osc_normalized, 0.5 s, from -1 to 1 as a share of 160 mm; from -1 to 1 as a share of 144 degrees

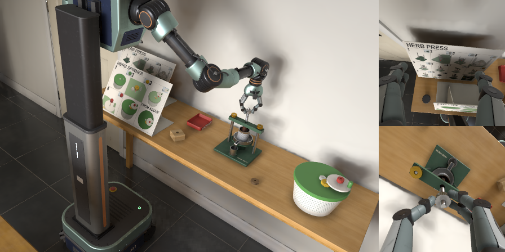R 454 -549 1022, 0 0 -100, -59 81 0, 22, tips 0 -19 146, 12 19 146, -12 19 146. L 441 259 1162, 50 2 -87, 5 -100 0, 126, tips 0 75 145, 12 -74 147, -12 -74 147. Base. Camera -927 -1119 1862, 69 46 -55, 60 -79 10

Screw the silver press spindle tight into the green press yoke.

[-0.033, -0.009, -0.059, 0.000, 0.000, 0.000, 0.89, 0.000, 0.000, 0.000, 0.000, 0.000, 0.000, 0.000, 0.000, 0.000, 0.000, 0.000, 0.000, 0.000, 0.000, 0.000, -1.00, 0.000, 0.000, 0.000, 0.000, 0.000, 0.000, 0.000, 0.000, 0.000, 0.000, 0.000, 0.000]
